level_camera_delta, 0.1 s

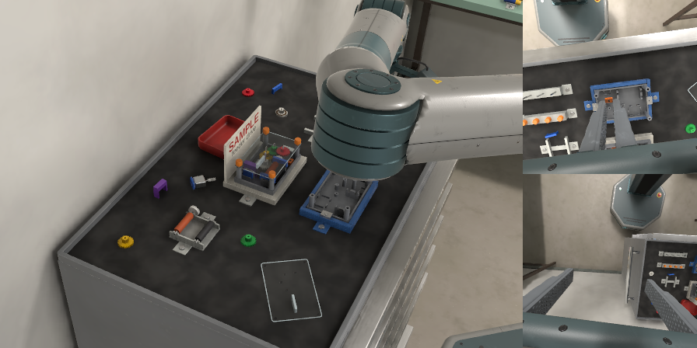R 431 442 1355, 0 100 0, -53 0 -85, 128. L 189 776 931, 0 100 -1, -44 -1 -90, 12. Base. Camera 858, 2 66 75, 100 -3 0

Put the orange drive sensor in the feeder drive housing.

R500500499500500500500 L502523505501502500497
